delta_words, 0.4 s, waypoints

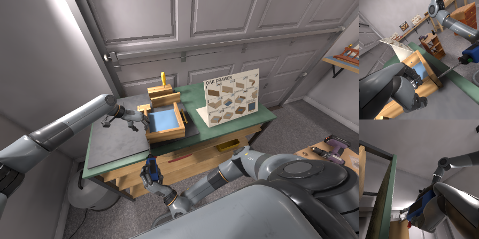R -136 587 208, -27 -2 96, -79 -56 -23, 36, tips 16 23 123, 26 73 125, 6 78 124, -15 69 121. L -218 536 410, 8 100 -1, -96 8 -27, 31, tips 17 -23 123, 26 -71 124, 6 -70 124, -15 -70 121. Base. Camera 634, 0 75 66, 100 0 0

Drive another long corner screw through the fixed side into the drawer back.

R left 2 down 1 away 12 tipaway 0 close 15t510545479i497471490m500484496r500500500 L left 3 down 26 near 5 tipnear 2 cw 1 tipleft 2 open 2t500500500i499507500m500489503r500500500 B500500500
